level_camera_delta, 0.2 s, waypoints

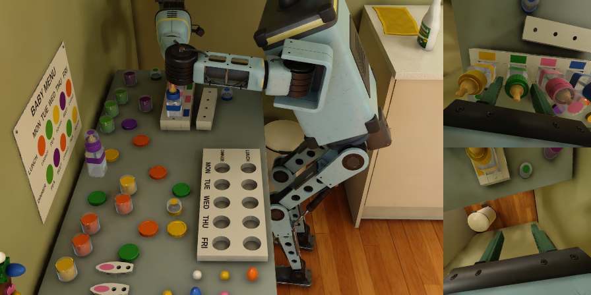R -196 857 1862, 0 100 1, -100 0 3, 57. L -158 927 1606, 0 100 -1, -15 -1 -99, 57. Base. Camera 1050, 0 63 78, 100 0 0

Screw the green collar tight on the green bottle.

R500500500 L499500500500447500500
